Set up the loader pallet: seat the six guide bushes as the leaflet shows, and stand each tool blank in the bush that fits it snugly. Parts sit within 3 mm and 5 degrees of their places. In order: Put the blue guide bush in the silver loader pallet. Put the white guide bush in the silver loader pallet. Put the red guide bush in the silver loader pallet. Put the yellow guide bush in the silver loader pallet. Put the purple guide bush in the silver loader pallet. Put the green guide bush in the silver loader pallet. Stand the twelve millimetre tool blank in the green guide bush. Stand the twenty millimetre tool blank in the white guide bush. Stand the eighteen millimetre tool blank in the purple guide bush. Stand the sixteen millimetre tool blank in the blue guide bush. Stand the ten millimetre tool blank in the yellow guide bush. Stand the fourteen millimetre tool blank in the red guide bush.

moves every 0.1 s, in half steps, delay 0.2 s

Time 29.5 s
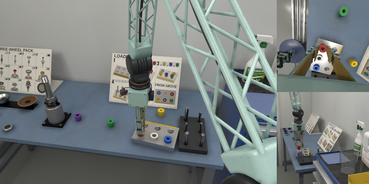C534 R496682440501600500517500599037e508484410

R500512500
R500510500
R500510500
R500512500
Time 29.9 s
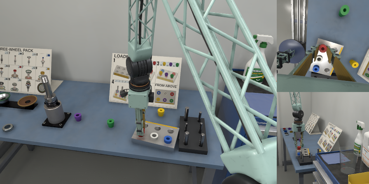C534 R496684441501600500517500599037e507486411

R500512500
R500512500
R500512500
R500512500
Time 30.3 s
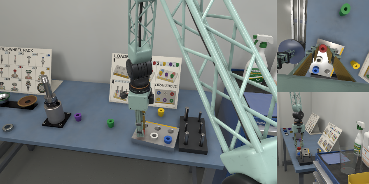C534 R496687441501600500517500599037e506488413

R500508500
hold
hold
R500502500500500500515
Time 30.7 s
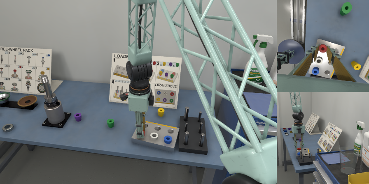C534 R496688441501600500517500599037e506489414

hold
R500500500
R500494500
R502470500
R504450503
